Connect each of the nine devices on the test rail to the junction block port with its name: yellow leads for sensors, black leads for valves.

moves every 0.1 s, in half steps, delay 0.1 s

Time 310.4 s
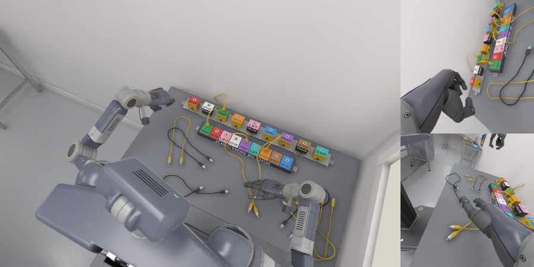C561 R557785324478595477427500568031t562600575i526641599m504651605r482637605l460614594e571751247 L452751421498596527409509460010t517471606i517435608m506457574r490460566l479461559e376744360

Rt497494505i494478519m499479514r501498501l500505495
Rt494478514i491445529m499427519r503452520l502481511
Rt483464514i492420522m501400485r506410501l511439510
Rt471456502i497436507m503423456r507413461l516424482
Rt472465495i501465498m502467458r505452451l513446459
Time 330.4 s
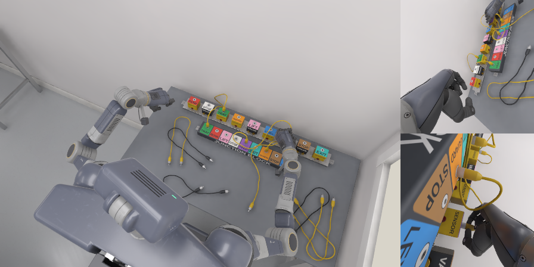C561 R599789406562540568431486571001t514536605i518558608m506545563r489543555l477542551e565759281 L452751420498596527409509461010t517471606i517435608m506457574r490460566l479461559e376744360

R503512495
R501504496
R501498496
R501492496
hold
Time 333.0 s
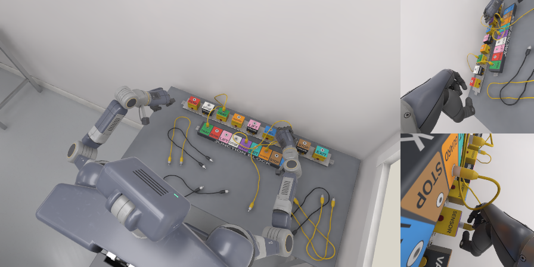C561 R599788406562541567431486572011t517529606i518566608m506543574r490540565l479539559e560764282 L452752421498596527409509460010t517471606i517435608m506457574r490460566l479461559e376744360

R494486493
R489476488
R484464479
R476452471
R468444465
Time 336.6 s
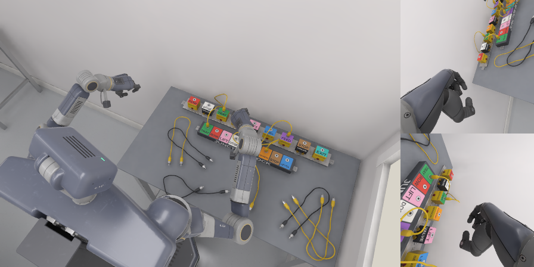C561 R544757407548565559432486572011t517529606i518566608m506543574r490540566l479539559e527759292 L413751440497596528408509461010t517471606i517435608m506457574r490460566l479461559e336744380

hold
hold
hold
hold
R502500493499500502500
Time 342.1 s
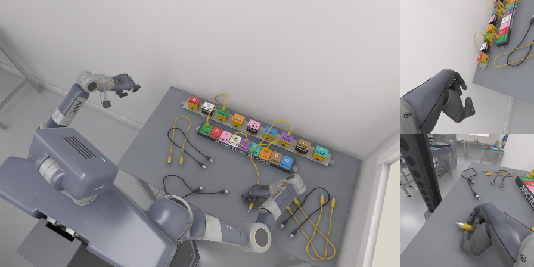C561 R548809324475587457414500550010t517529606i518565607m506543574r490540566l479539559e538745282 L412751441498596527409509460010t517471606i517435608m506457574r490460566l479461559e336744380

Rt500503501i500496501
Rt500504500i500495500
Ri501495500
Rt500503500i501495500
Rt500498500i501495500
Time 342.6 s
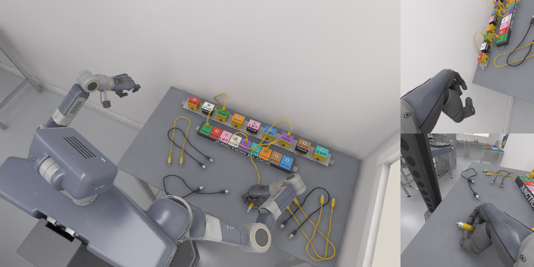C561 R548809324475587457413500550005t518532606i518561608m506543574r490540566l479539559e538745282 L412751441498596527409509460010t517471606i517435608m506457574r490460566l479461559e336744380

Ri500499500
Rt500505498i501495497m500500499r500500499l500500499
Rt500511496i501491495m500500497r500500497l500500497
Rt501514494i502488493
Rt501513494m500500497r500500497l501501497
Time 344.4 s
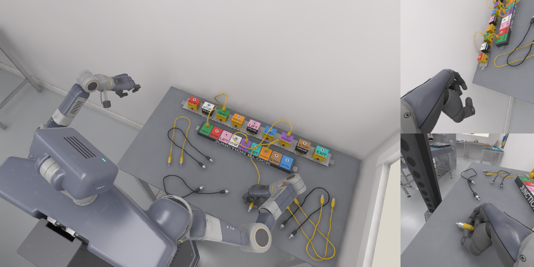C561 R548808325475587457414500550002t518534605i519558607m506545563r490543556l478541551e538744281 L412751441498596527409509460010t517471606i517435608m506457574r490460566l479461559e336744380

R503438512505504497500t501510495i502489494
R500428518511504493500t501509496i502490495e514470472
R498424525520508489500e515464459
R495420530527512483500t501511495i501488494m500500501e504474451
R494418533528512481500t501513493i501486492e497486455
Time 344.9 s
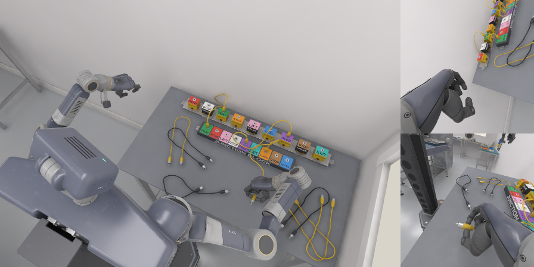C561 R549790331480593468416500555003t518534606i520558608m506545561r490543555l478542550e540737272 L412751441497596527409509461010t517471606i517435608m506457574r490460566l479461559e336744380

R492420535530512480500t501510495i502489494e497490464
R492426541530512480500e495494472
R494434549528512481500t502512494i502487492e499494486
R492454568526512479500t502510496i502489494e501498506
R489472587524512480500e503512530
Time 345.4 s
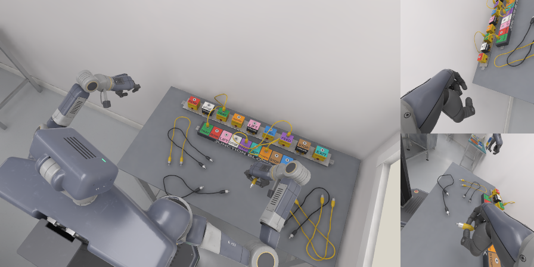C561 R548770344497600496423500564002t517534606i521558608m506545562r490543555l478542550e540735266 L412751441498596527409509460010t517471606i517435608m506457574r490460566l479461559e336744380

R488484600522510480500t502510495
R487490604522510480500t502512493i503488492
R487490604524510480500t502515492i503486491
R487490604523510478500t502517491i504484490
R487490604521510478500t502518490i504482489e505496554
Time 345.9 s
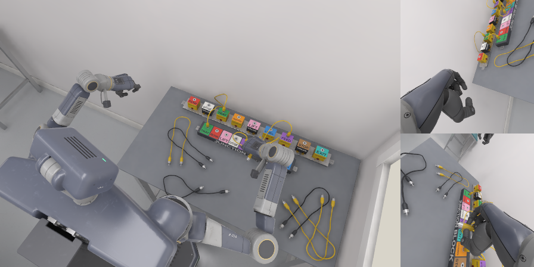C561 R546766374517597516430500572002t518534606i519557608m506545562r490543555l478542550e541738279 L412751441497596527409509461010t517471606i517435608m506457574r490460566l479461559e336744380

R487492606521510478500t503520488i505481487e504492559
R489494606521510476500t503521487i505480486e501494564
R487494606521510476500e498496566
R487492606521510476500e495492571
R489492606518510475500
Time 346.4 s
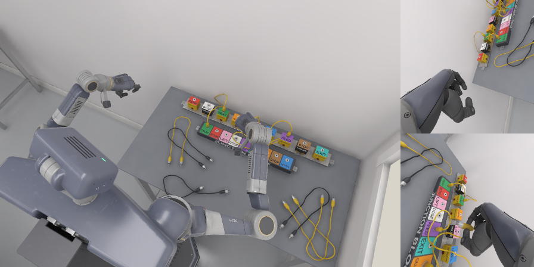C561 R544763407541585532438500579002t518534606i518557608m506545562r490543555l478542550e542736297 L412752441498596527409509460010t517471606i517435608m506457574r490460566l479461559e336744380

R489494604518510475500
R490500599518512473500
R493522578519512470500
R493542555519512470500
R495558530517510471500
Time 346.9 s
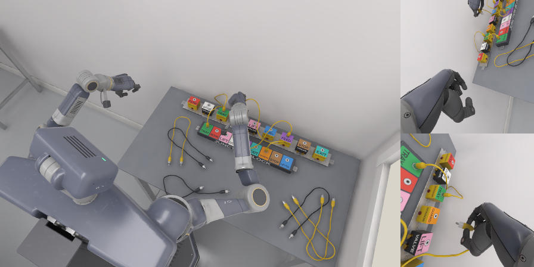C561 R542766432564566539447501585002t518534606i518557608m506545562r490543555l478542550e535739314 L412752441498596527409509460010t517471606i517435608m506457574r490460566l479461559e336744380

R495564514516510473500
R497548503510506481500
R498524499506502490500
R501508498503502495500t502517491i504483489
Rt502512494i503487492m500500499
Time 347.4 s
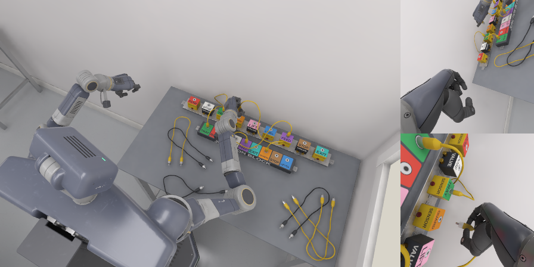C561 R542775434575552541452501588002t518534606i518557608m506545562r490543555l478542550e528749314 L412751441498596527409509461010t517471606i517435608m506457574r490460566l479461559e336744380

R501500498t501509496i502490494
hold
hold
hold
hold
hold
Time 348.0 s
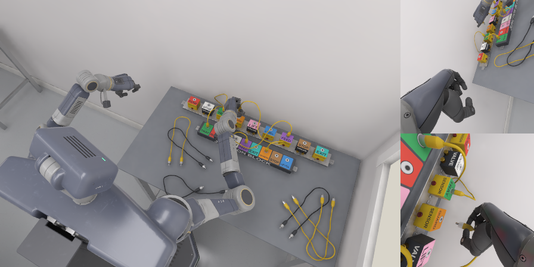C561 R542775434575552541452501588003t518534606i518558608m506545561r490543555l478542550e528749314 L412752441498596527409509460010t517471606i517435608m506457574r490460566l479461559e336744380

R501500496
hold
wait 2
R501510498
R501522496501500498500
R501534496503500497500
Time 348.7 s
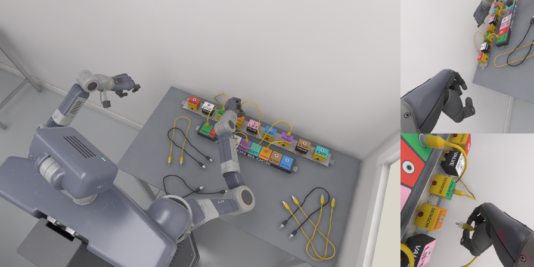C561 R542777434575552541452501588003t518534606i518558608m506545561r490543555l478542550e527751314 L412751441498596527409509461010t517471606i517435608m506457574r490460566l479461559e336744380

R503542495503500497500
R501536496
R499526496
R500516498
R501510498
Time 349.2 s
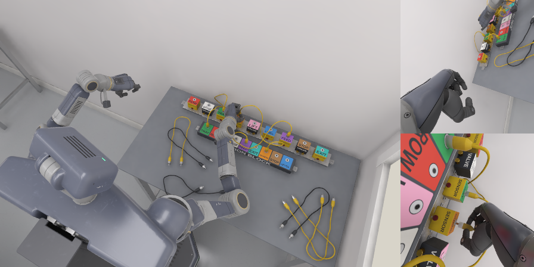C561 R542786434576549542452500588003t517534606i518558608m506545561r490543555l478542550e523755313 L412751441498596527409509461010t517471606i517435608m506457574r490460566l479461559e336744380

R501510496t502512494i503487492m500500501
Rt502514493i503485491
R503508497t503516492i504484490
Rt504518490i504482488
Rt504520489i504480486
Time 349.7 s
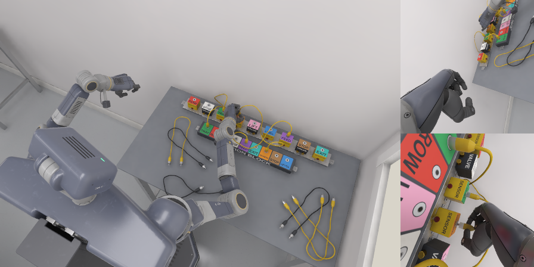C561 R542786434576549542452500588002t517534606i518558608m506545562r490543555l478542550e523756313 L412752441498596527409509460010t517471606i517435608m506457574r490460566l479461559e336744380

Rt504521488
Rt504520489
R503502495t504518490i504481487
R501494496t504517491i504482488e509492504
R501488498
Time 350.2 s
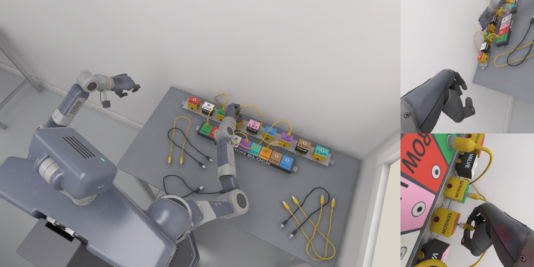C561 R542786434576550542452500588002t517534606i518558607m506545562r490543555l478542550e524755313 L412752441498596527409509460010t517471606i517435608m506457574r490460566l479461559e336744380

R500484498t502515492i503485490
Rt502511495i503488493
R500494498t501507498i501492496m500500499
R500496498
Rt501507497m500499500
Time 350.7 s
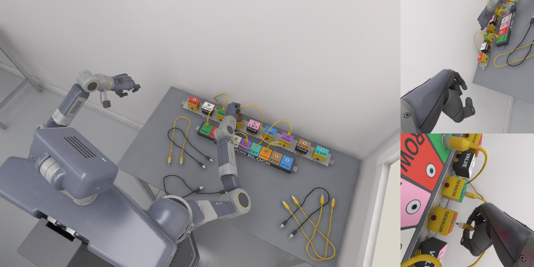C561 R542784434576550541452501588003t518533607i518558608m506545562r490543555l478542550e525754313 L412751441498596527409509461010t517471606i517435608m506457574r490460566l479461559e336744380

Rm500500501
hold
hold
R502500500
R504504499
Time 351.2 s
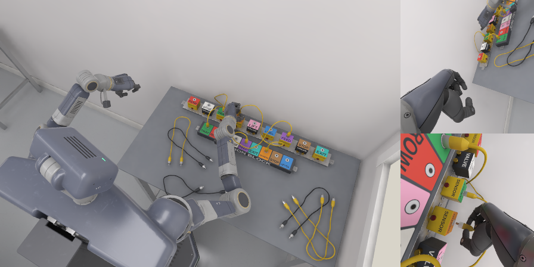C561 R543784434576550541452501588003t518533607i518557608m506545563r490543555l478542550e525754313 L412751441498596527409509460010t517471606i517435608m506457574r490460566l479461559e336744380

R504510499
R501516498500500498500
R500512498
R499510496t502508496i502491495
R501510498t502510495i502490494
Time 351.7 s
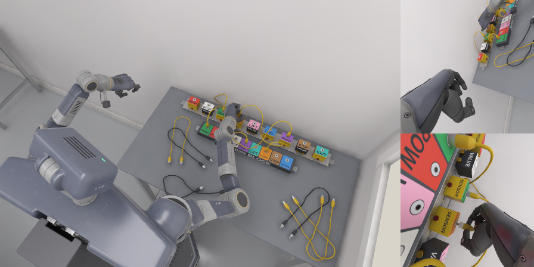C561 R543786434577549542452501588003t518533606i518557608m506545563r490543555l478542550e524755313 L412751441498596527409509460010t517471606i517435608m506457574r490460566l479461559e336744380

R503510497t502512494i502488493
Rt503513494i503487493
Rt503514493i503486491
Rt503516492i503485490
hold
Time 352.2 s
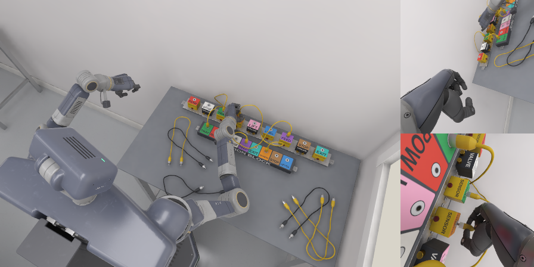C561 R543787435577549542452501588002t517534606i519557607m506545563r490543555l478542550e524755314 L412752441498596527409509460010t517471606i517435608m506457574r490460566l479461559e336744380

R503506495
R503500495i502484490
R501494496
R501488496
R500484498
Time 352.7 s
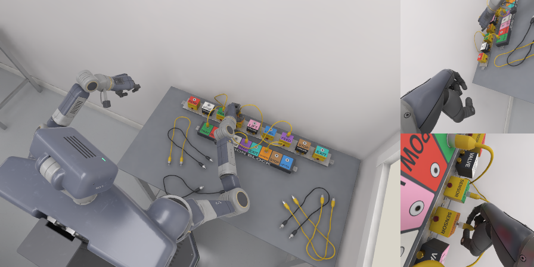C561 R543785434577549541452501588002t518534606i520557608m506545563r490543555l478542550e524754314 L412752441498596527409509461010t517471606i517435608m506457574r490460566l479461559e336744380

R500486498t502511495i501488493
Rt502507498i500492496m500500499
R500498498
hold
Rt501508496m500500501
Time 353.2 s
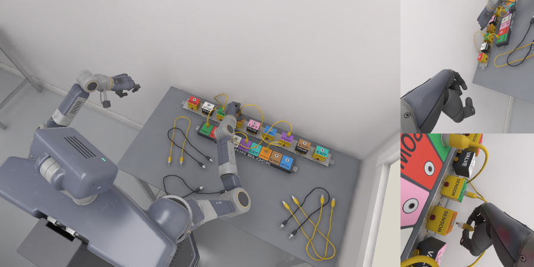C561 R543784435577549541452501588003t519533607i518557608m506545562r490543555l478542550e525754314 L412751441498596527409509461010t517471606i517435608m506457574r490460566l479461559e336744380

hold
hold
R499500494
R498502490500500498500
R498508490
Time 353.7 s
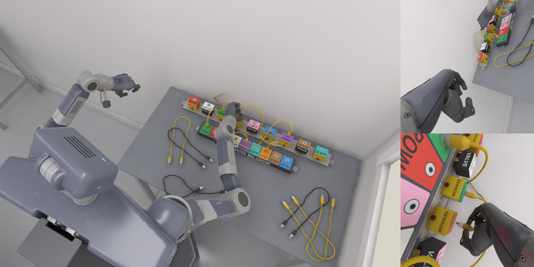C561 R542785434577549541452502588003t519533607i518557608m506545563r490543555l478542550e525754313 L412752441498596527409509460010t517471606i517435608m506457574r490460566l479461559e336744380

R498514492
R499514494
R501510496
R501510498t501509496i502491495
R501510498t501511495i502489494
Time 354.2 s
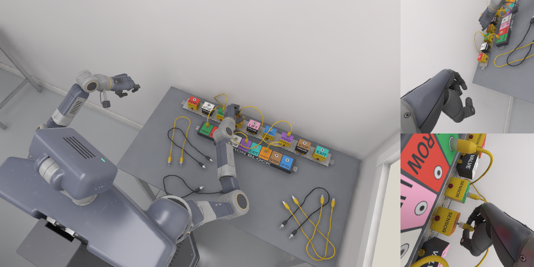C561 R542786433577548542452502588003t518533606i518558608m506545563r490543555l478542550e524756312 L412751441498596527409509460010t517471606i517435608m506457574r490460566l479461559e336744380

Rt502513494i503488493
R503510495t503514493i503486492
Rt503515492i501484489
Rt502515492i498483489
Rt503515492
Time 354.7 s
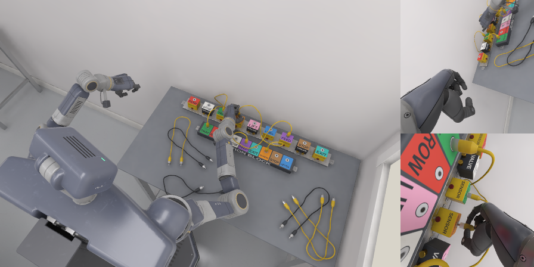C561 R542787433577548541452502588002t516535605i519558608m506545563r490543555l478542550e523756312 L412752441498596527409509461010t517471606i517435608m506457574r490460566l479461559e336744380

hold
hold
R505508497t504521487i505478484r500500501l500499501
R509512494t505523486i506476483
R510520491i506476482
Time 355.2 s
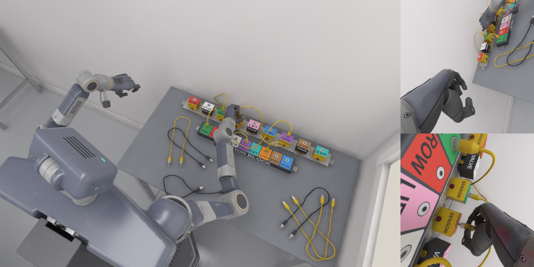C561 R542787433577548542451501587001t516536605i518559608m506545563r490543556l478542551e523756312 L412751441498596527409509461010t517471606i517435608m506457574r490460566l479461559e336744380

R512528491t505523486l501500500
R512532489
R512530489
R514528488
hold
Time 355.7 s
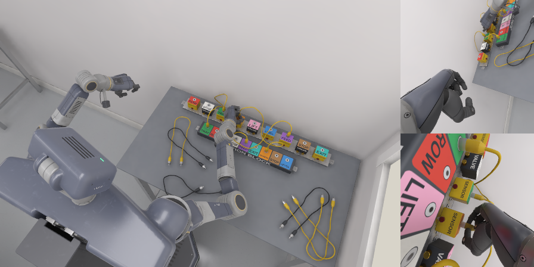C561 R543789433577548543451501587001t516537604i518560608m506545563r490543556l478542551e523757312 L412752441498596527409509460010t517471606i517435608m506457574r490460566l479461559e336744380

hold
R512524491
R515524492
R515524492
hold
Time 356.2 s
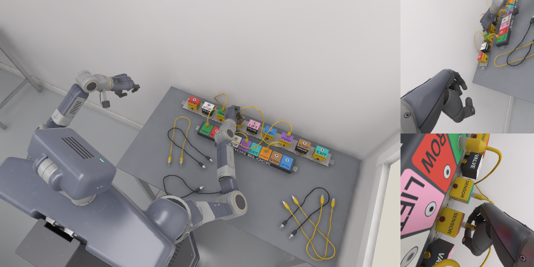C561 R543789433577548543451501587001t515537604i518560608m506545563r490543556l478542551e523757312 L411751440498596528409509460010t517471606i517435608m506457574r490460566l479461559e336744380

R515524492498502499500
hold
hold
R512516491
R511508493
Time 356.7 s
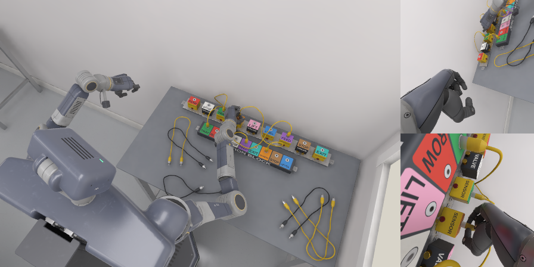C561 R543789433577548543451501587001t516537604i518560608m506545563r490543556l478542551e523757312 L412752441498596527409509461010t517471606i517435608m506457574r490460566l479461559e336744380

R509500494
R507494494
R507494494
R507494494
hold
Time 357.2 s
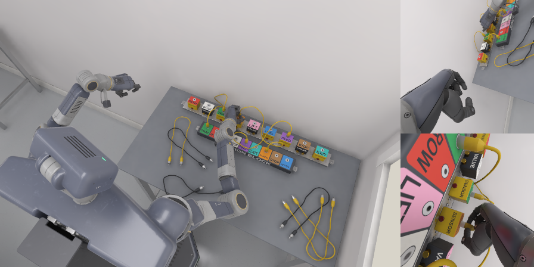C561 R543789434577548542452502587001t517536605i518559608m506545563r490543556l478542551e523756312 L412752441498596527409509461010t517471606i517435608m506457574r490460566l479461559e336744380

hold
hold
Rt502512494i503486493
Rt499500500i500499500
Rt500498500i500501500
Rt500497501i499502499
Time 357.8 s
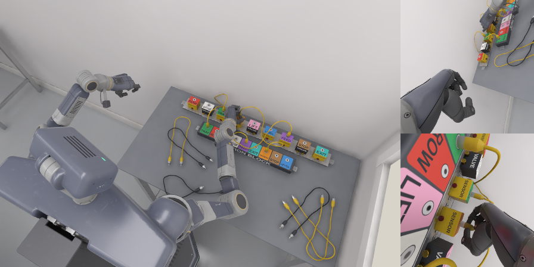C561 R543789433577548542452502588003t517535605i518561609m506545563r490543556l478542551e523756312 L412751441498596527409509461010t517471606i517435608m506457574r490460566l479461559e335744380

Rt500496500i500502499
Rt500495500i500504499m500499503r500499502l500499501
Rt500497500i500503499m500499506r500498506l500498504
Rt500498501m500500506r500499504l500499503
R498496499i499500500m500500506r500497504l501499505
